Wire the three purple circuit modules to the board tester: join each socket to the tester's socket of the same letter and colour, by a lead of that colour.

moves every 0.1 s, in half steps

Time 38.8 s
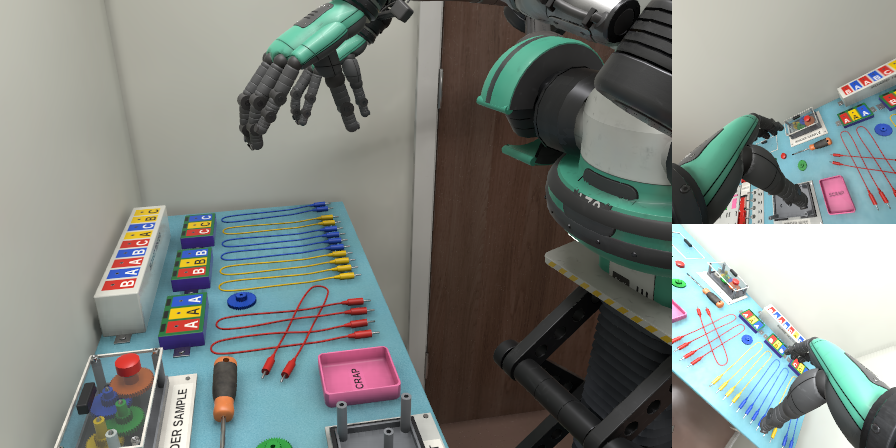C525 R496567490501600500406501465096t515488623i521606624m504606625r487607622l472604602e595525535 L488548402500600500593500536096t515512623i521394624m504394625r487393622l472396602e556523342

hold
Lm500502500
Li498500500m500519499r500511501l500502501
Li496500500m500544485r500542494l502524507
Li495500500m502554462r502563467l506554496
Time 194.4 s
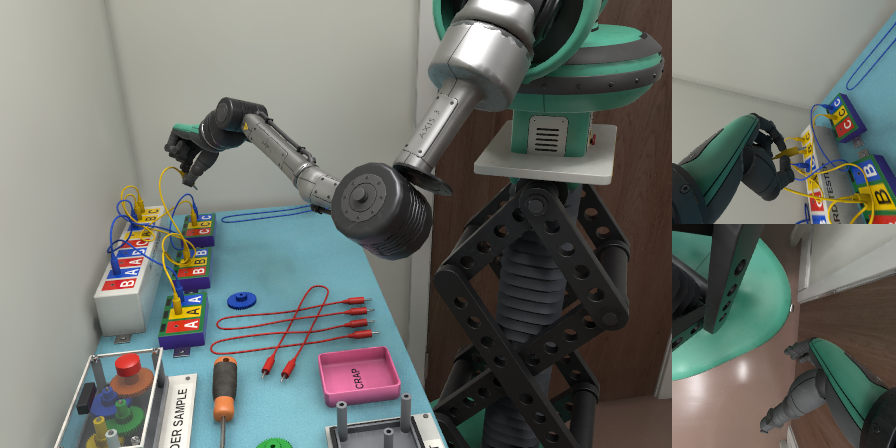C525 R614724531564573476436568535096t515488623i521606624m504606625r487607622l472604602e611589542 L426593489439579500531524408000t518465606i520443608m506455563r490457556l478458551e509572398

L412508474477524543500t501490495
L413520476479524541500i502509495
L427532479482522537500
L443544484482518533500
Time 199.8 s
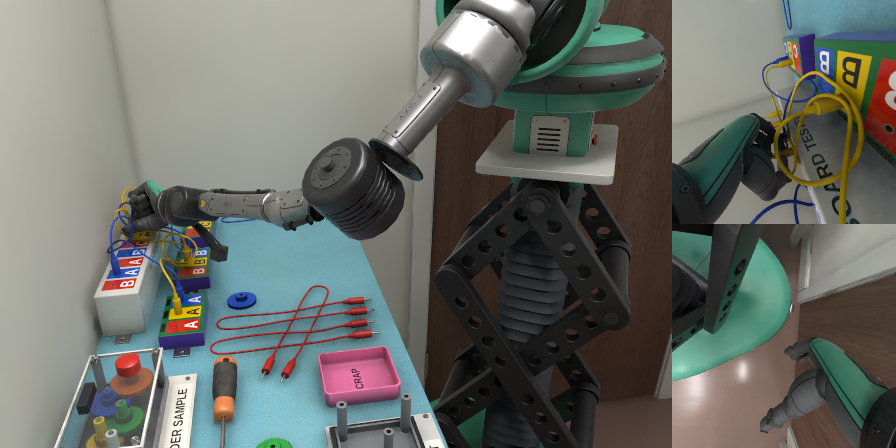C525 R614724531564573476436568535096t515488623i521606624m504606625r487607622l472604602e611589541 L399613481409542505497506400000t515463605i518443608m506455563r490457556l478458551e501567402

hold
L498518496
L498510498
L498502500
L498496500498500500500
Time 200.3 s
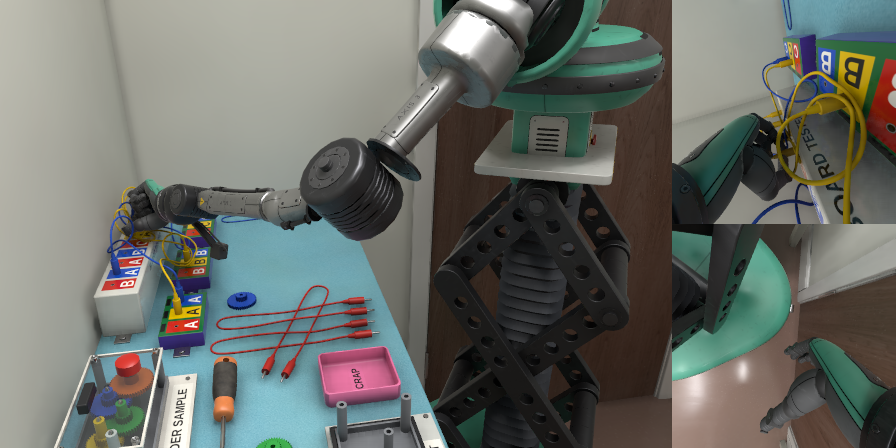C525 R614724531564573476436568535096t515488623i521606624m504606625r487607622l472604602e611589542 L399613481410543504498505400000t516463606i519443609m506455563r490457556l478458551e501567402

L500496500
L500496500
Lt504480488i504520486m500499499r500500499
Lt503484491i503517489m500499498r500499498l500499499
Lt503487493i503515491
Lt501494502i500507500m500501502r500501501l501501501
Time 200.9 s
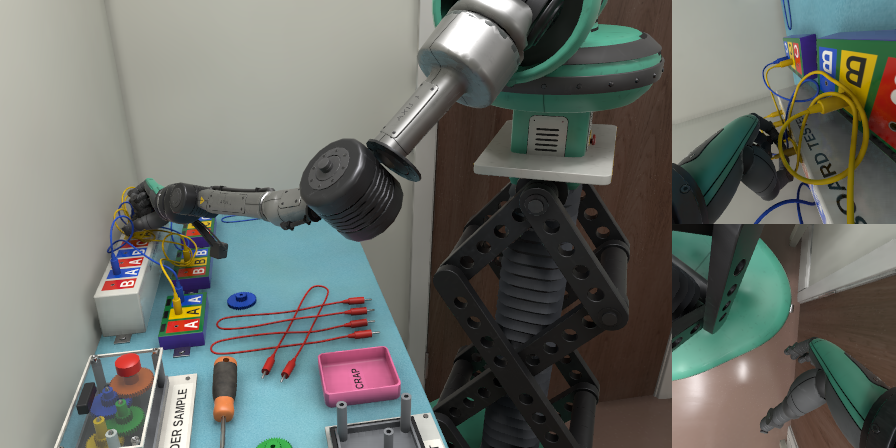C525 R614724531564573476436568535096t515488623i521606624m504606625r487607622l472604602e611589542 L399612481410543504497505400000t517464606i519443609m506454561r490456555l477457550e501567402

Lt500512513i497486512m500501506r500504505l501502505
Lt499528516i497472514m500501508r500503510l501503506
Lt498529512i497467510m500502508
Lt498522504i499467504m500501507r500500505
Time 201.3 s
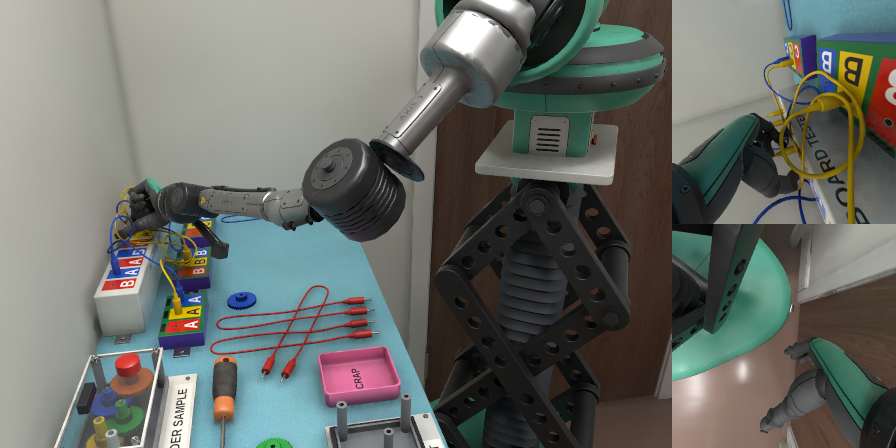C525 R614724530564573476436568535096t515488623i521606624m504606625r487607622l472604602e611589542 L400612479410542504498505400029t516487623i516429622m506456570r490460563l478461556e502567400

L497502510t499513501i500469501r500500502l500500502
L509494513500500498500t500509500i501470498r500500502
L525484514500500496500i501471496r500500501
L547466511503500486500t499504499i500471495l501500502
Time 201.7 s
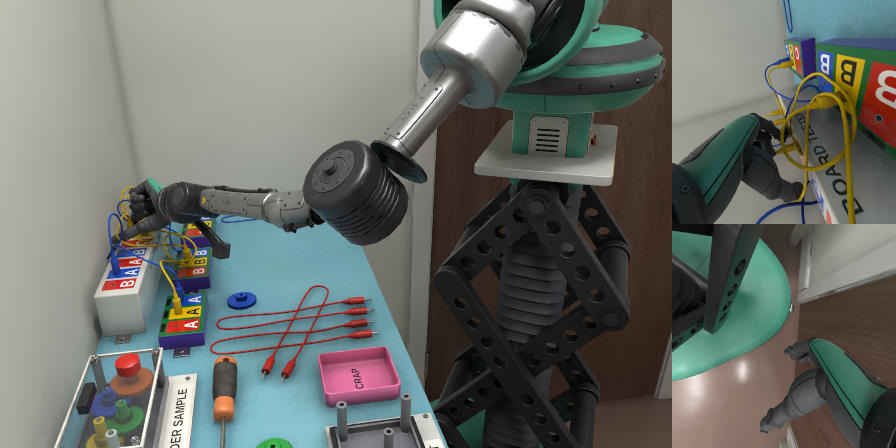C525 R614724530564573476436568536096t515488623i521606624m504606625r487607622l472604602e611589542 L401612478410543504497504400045t514498624i516419626m506457574r490460566l478461558e503567398

L568450505506502472500t500502499i499471494e512476445
L585444490506502462500t501500499i499485496e505450428
L600454474505502454500t501498500i499512502e505432420
L612462467505504448500t500496500i499517503e509422420
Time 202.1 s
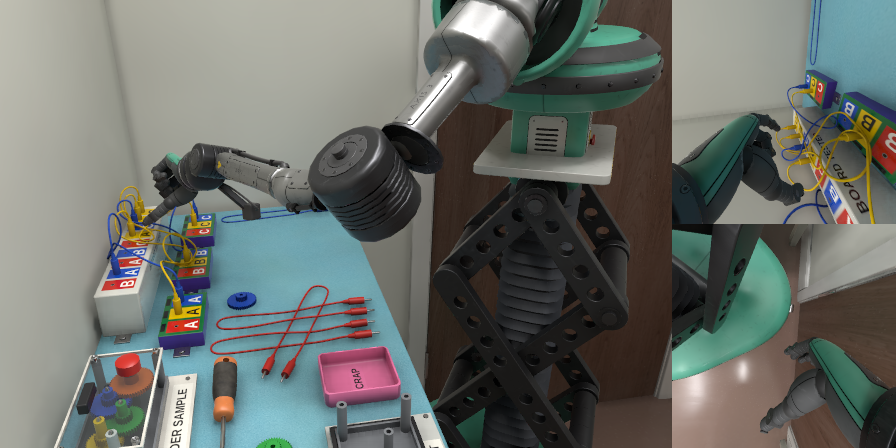C525 R614724531564573476436568536096t515488623i521606624m504606625r487607622l472604602e611589542 L416603478420560507497508400060t515500623i515393621m506457574r490460566l479461559e505558385

L619474464508504444500i500514502e513416425
L623486462508504442500
L625494462506504442500
L625502462506504442500
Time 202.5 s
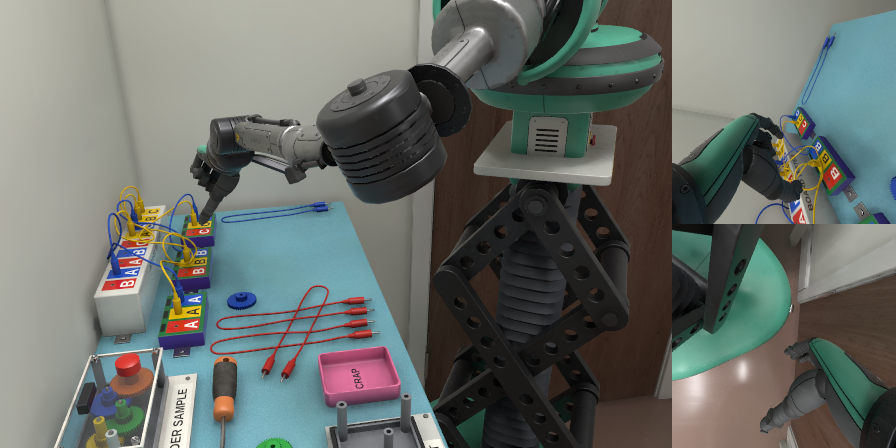C525 R614724531564573476436568536096t515488623i521606624m504606625r487607622l472604602e611589542 L445599470453587513500515401048t515496623i515410624m506457574r490460566l479461559e508540370

L623512460506504442500
L621522460506504442500
L619530462506504442500
L617540464506502442500
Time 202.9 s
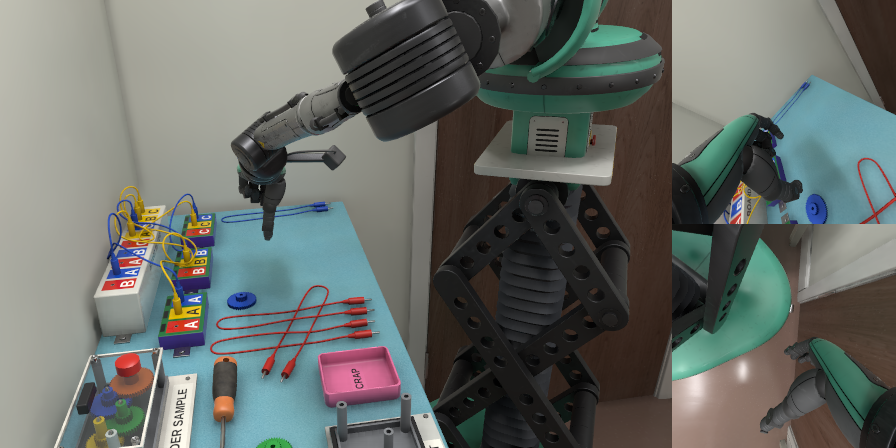C525 R614724531564573476436568536096t515488623i521606624m504606625r487607622l472604602e611589542 L471603462491598518504518402048t515496623i515410624m506457574r490460566l479461559e512525364

L611550465508502444500
L598562466508504446500
L582568471507504450500
L557566480505502460500
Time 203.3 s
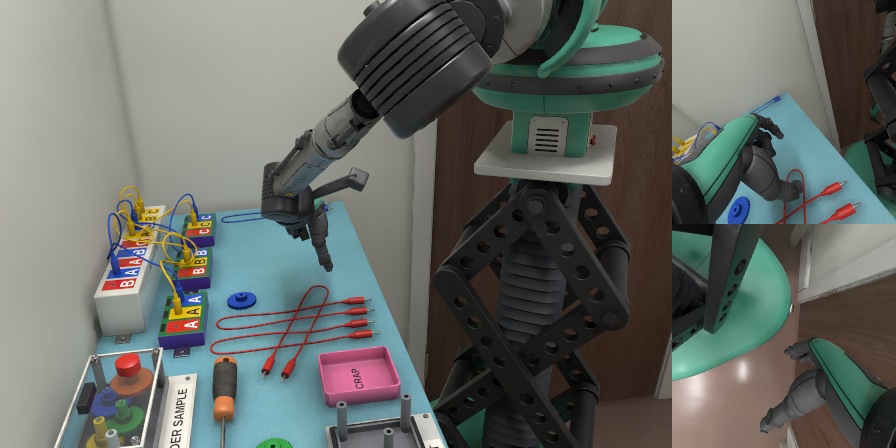C525 R614724531564573476436568535096t515488623i521606624m504606625r487607622l472604602e611589542 L493615455527593523510521403048t515496623i515410624m506457574r490460566l479461559e513526363

L535560488502502470500
L516548495501502480500
L508534499501502490500
L502516500500500496500
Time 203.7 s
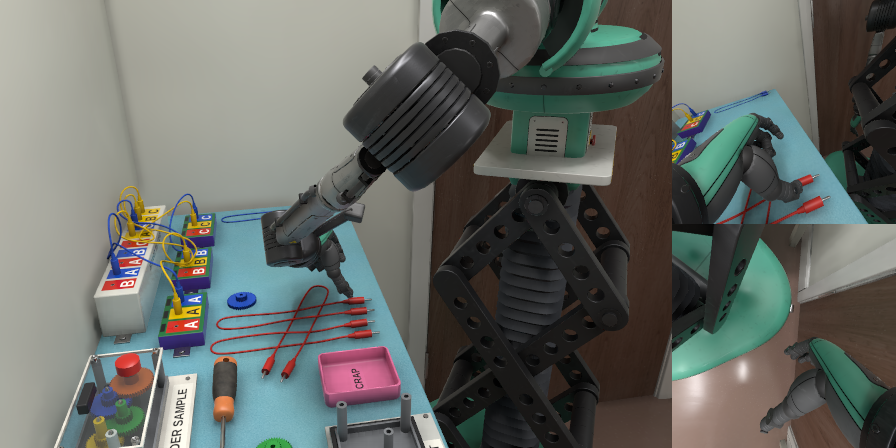C525 R614724530564573476436568535096t515488623i521606624m504606625r487607622l472604602e611589542 L498625454542588524512521403048t515496623i515410624m506457574r490460566l479461559e514537365

hold
hold
hold
hold
L502510500
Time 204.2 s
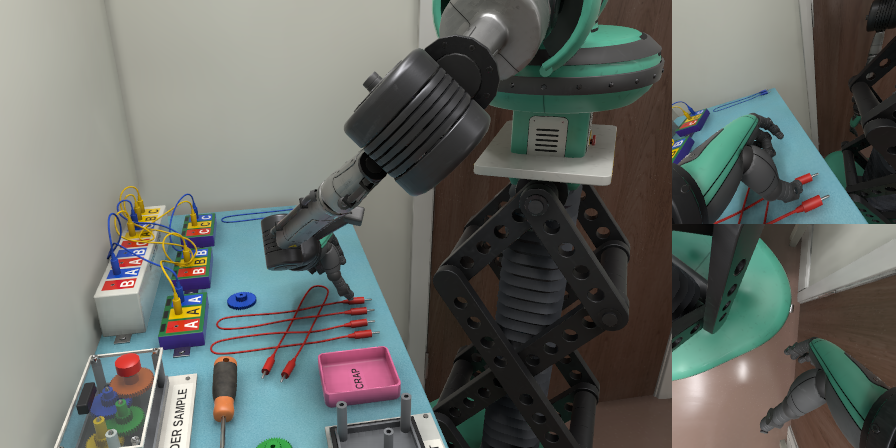C525 R614724531564573476436568535096t515488623i521606624m504606625r487607622l472604602e611589542 L498626454543587524512521403048t515496623i515410624m506457574r490460566l479461559e514538365

L504520500
L504522498
L502518500
L499510508
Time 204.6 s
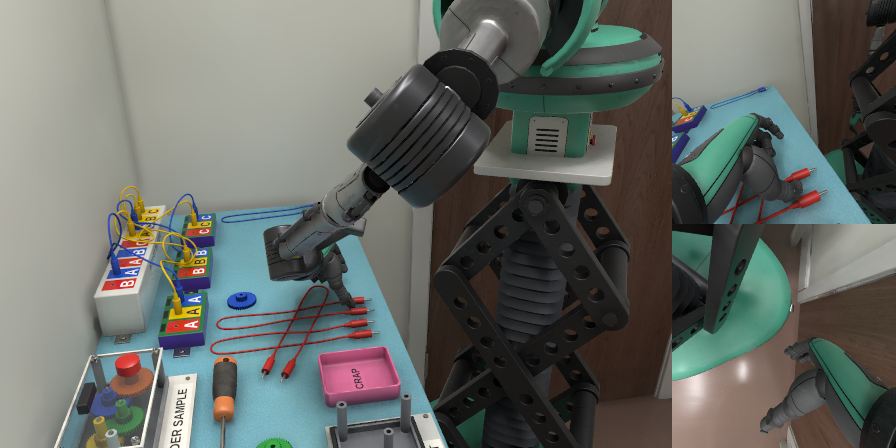C525 R614724530564573476436568535096t515488623i521606624m504606625r487607622l472604602e611589542 L499630453543587524512521403048t515496623i515410624m506457574r490460566l479461559e515541366

L497504516
L496500526
L496500530t499499501
L497500522
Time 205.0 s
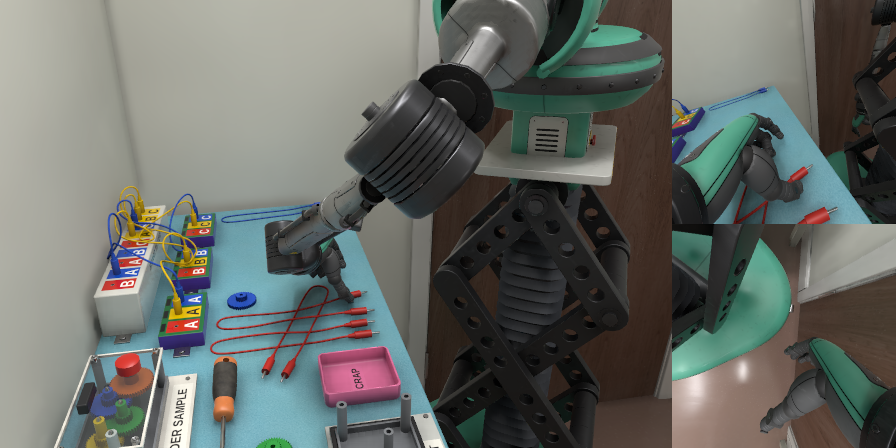C525 R614724531564573476436568535096t515488623i521606624m504606625r487607622l472604602e611589542 L499631458543587524512521403048t515497623i515410624m506457574r490460566l479461559e514545368

hold
L500500502t497498500
hold
Lt497498500
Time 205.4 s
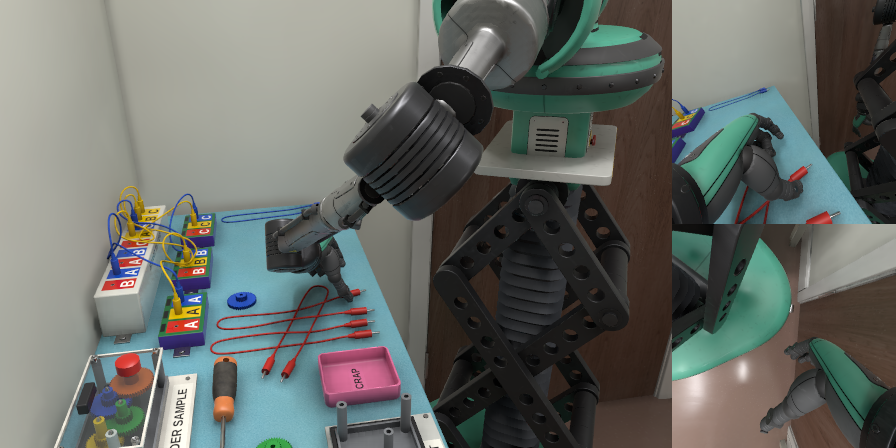C525 R614724530564573476436568535096t515488623i521606624m504606625r487607622l472604602e611589542 L498630459543587524512521403048t515496624i515410624m506457574r490460566l479461559e514545368

hold
L500502500t500498498i500503495
L502506494t500495493i500506493
L505510488i500505493
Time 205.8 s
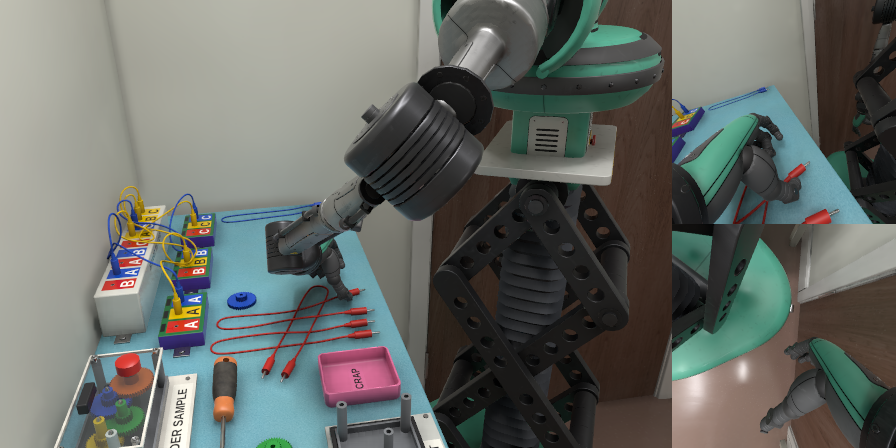C525 R614724531564573476436568535096t515488623i521606624m504606625r487607622l472604602e611589542 L499631458543587524512521403041t515492619i515416618m506457574r490460566l479461559e514545368

L505512488t500496493i500504493
L505512490t500495491i500504492
L504512494496500500500t501495492i501504493
L504512494490500499500t501496494i501504496
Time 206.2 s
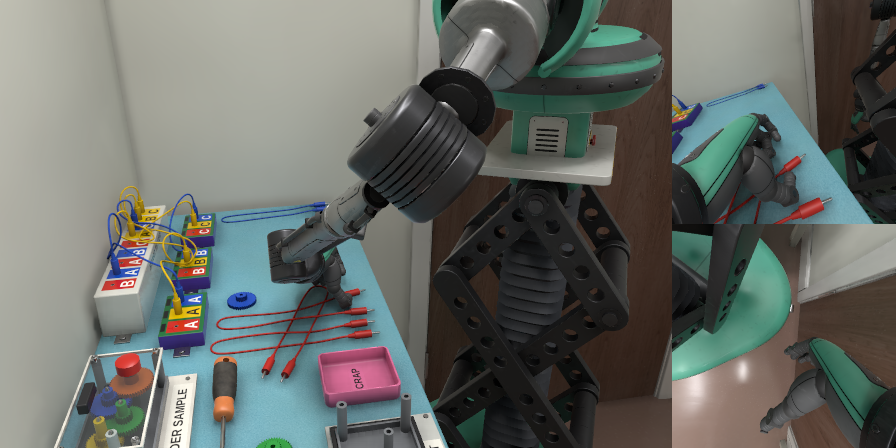C525 R614724530564573476436568535096t515488623i521606624m504606625r487607622l472604602e611589542 L499634457543587523512520403033t515486610i516421609m506457574r490460566l479461559e515546368

L504510494488500499500t501496496i501504498
L502506494488500499500t501495498i500504500
L502506494488500499500t501495499i501505500
L500506494488500499500t501495500i501505500
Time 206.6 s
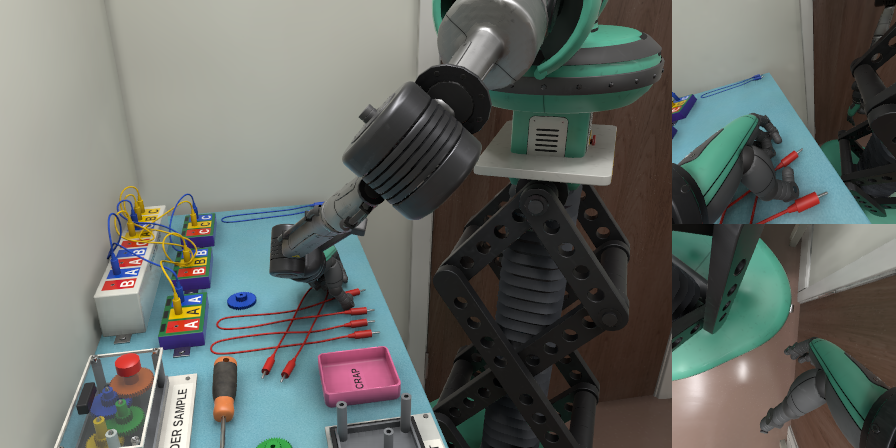C525 R614724531564573476436568535096t515488623i521606624m504606625r487607622l472604602e611589542 L500636455543589516512511401024t516481606i517426608m506457574r490460566l479461559e514545368

L503506492488500499500i500505500
L503504492488500499500i500505500
L503506492488500497500t500499500i500505500
L500504494490500497500t500497500i501505500
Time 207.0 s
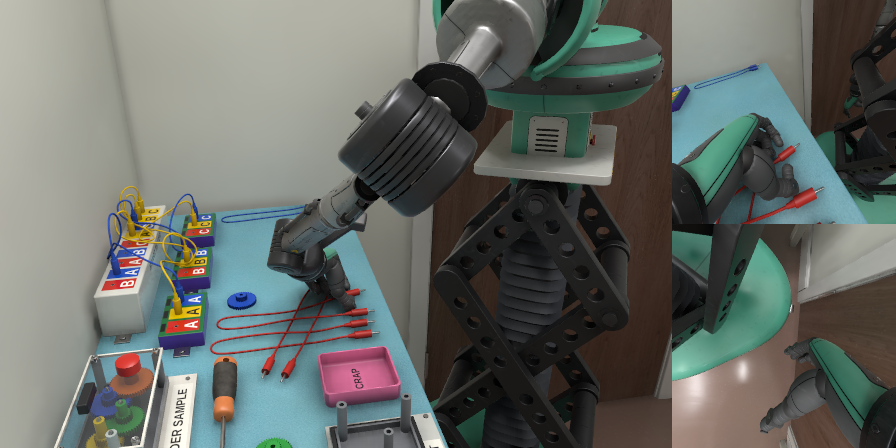C525 R614724531564573476436568535096t515488623i521606624m504606625r487607622l472604602e611589542 L501637453544589508513503401017t517477606i517433608m506457574r490460566l479461559e513544369

L500502496494500500500t500497500i501505500
Lt500496500i501505500
Lt500496500i500505500
Lt500496500i500505500
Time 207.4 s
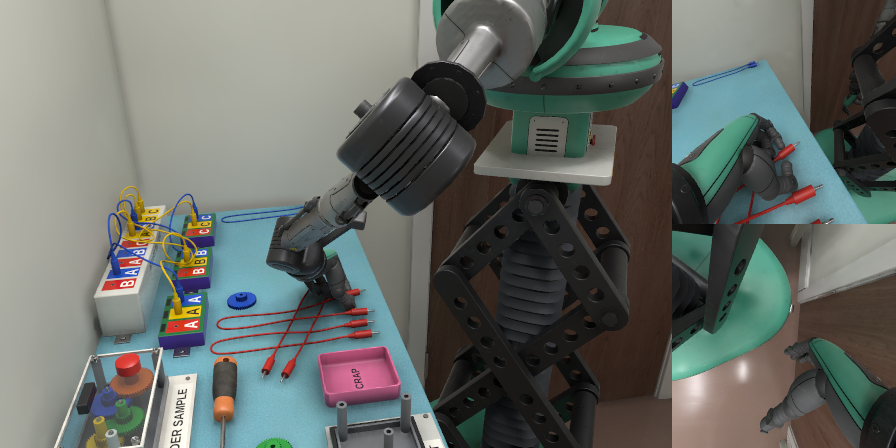C525 R614724531564573476436568535096t515488623i521606624m504606625r487607622l472604602e611589542 L501637453545589506513500401009t518472606i518440608m506457574r490460566l479461559e513544369

Lt500496500i501505500
Lt500496500i501505500
Lt500496500i501505500
Lt500500499i500501499
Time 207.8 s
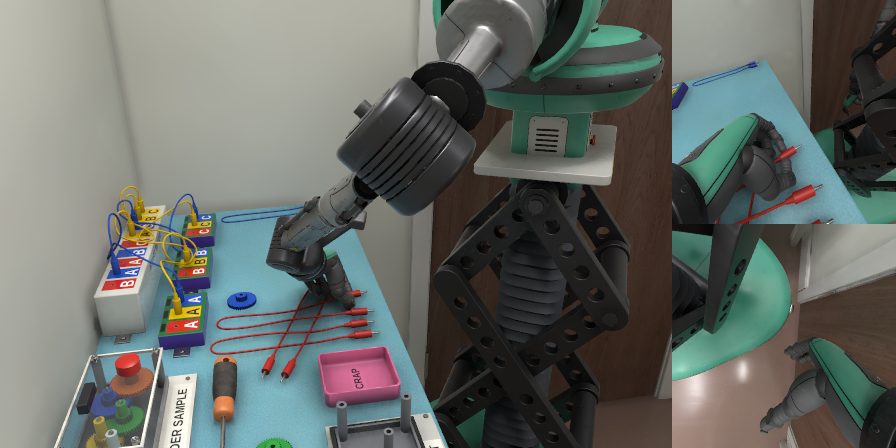C525 R614724530564573476436568535096t515488623i521606624m504606625r487607622l472604602e611589542 L501637453545589506513500401003t518468607i519444609m506457574r490460566l479461559e513544369

Lt500498498i500503497m500500499r500500499l500500499
Lt501495497i501505496m500500497r500500497l500500497
Lt500497499i500503498
Lt500499500i500502499m500500497r500500497l501500497
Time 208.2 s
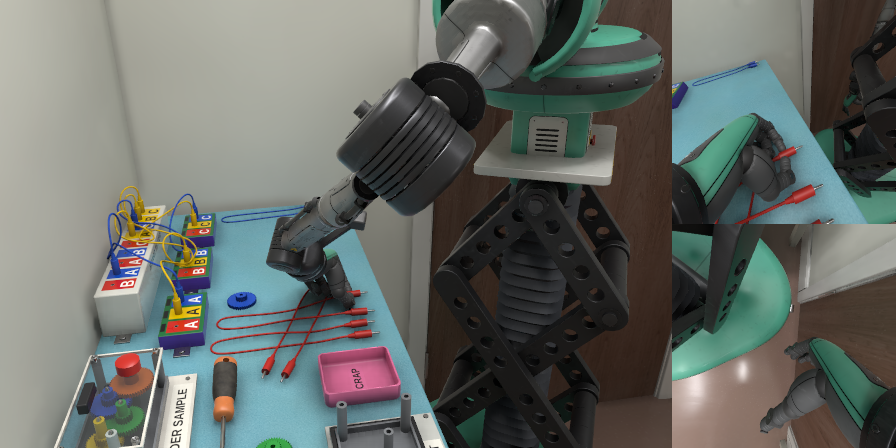C525 R614724530564573476436568535096t515488623i521606624m504606625r487607622l472604602e611589542 L501637453545589506513500401001t518466605i519444607m506457571r490460564l479461557e513544369

Li501503499m500500497r500500497
Li501504498m500500497r500500497l500499498
L500500500t500498499i501506498m500500497r500500497l500500498
Lt500497499m500500497l500499498
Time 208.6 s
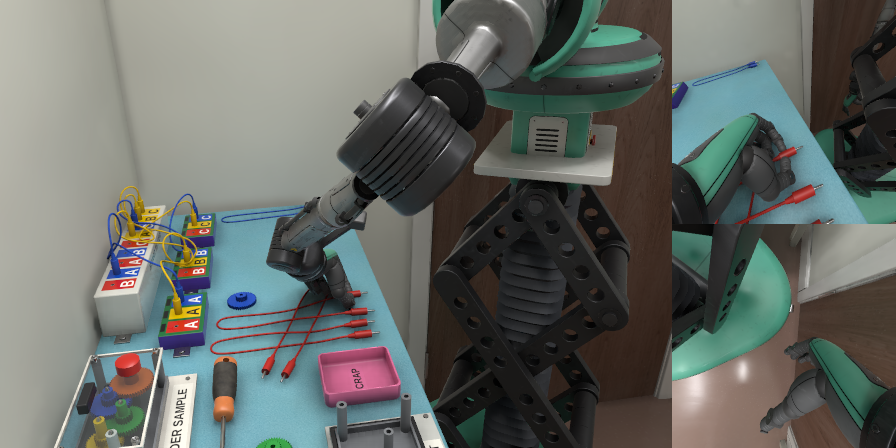C525 R614724531564573476436568535096t515488623i521606624m504606625r487607622l472604602e611589542 L501637453545589506513500401001t518466606i519444608m506457567r490460560l479460554e513544369

Lm500500497r500499498l500499498
hold
Lm500499498r499499498l500499499
Li501506497r499499499
Lt500497498i501506496r500499499l500499499
Lm500499499r500499499
Lr500499499
Lr500499499
hold
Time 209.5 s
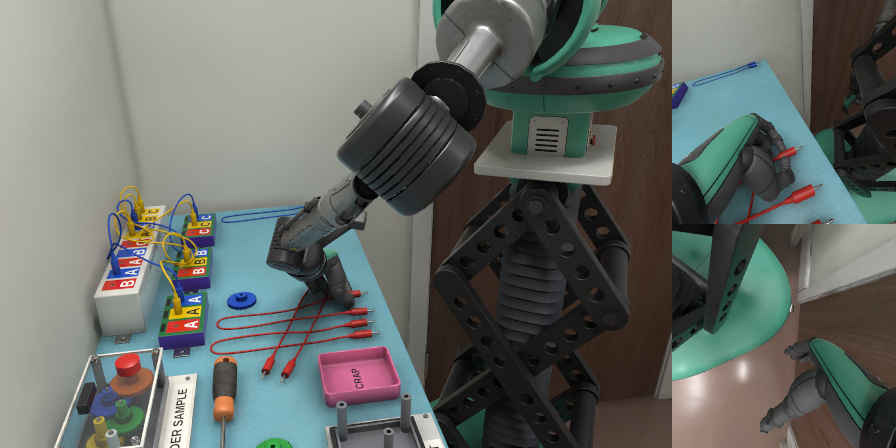C525 R614724531564573476436568535096t515488623i521606624m504606625r487607622l472604602e611589542 L501637453545589506513500401001t518466606i519444608m506455563r490457556l478458551e513544369

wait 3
L502502500
hold
Li501507496
Lt501496498i502508496
Lt501494497i502509495
L502500500t501492497i502511494
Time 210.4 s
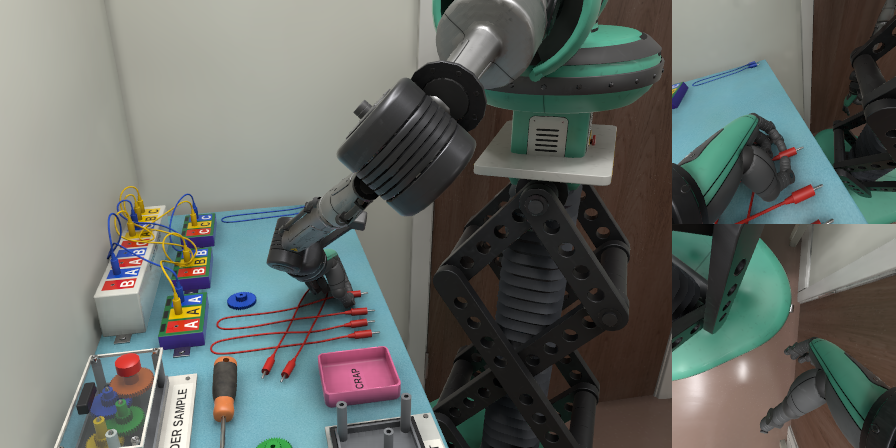C525 R614724531564573476436568535096t515488623i521606624m504606625r487607622l472604602e611589542 L501637453544589506513500401001t518466606i520444608m506455563r490457556l478458551e513544369

L500494500t501494497i501510494
L496490500t501495498i501509495
L484484499t501498499i501506496
L474482496500498500500
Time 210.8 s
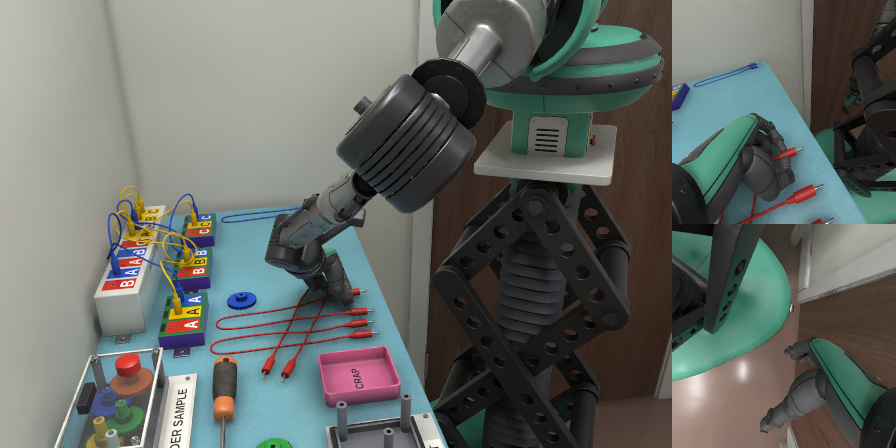C525 R614724530564573476436568535096t515488623i521606624m504606625r487607622l472604602e611589542 L500636453545589506513500401001t518466606i519445608m506455563r490457556l478458551e512543368

L460484491500492500500
L452490491500486500500
L449496489500484500500
L451502489500484500500
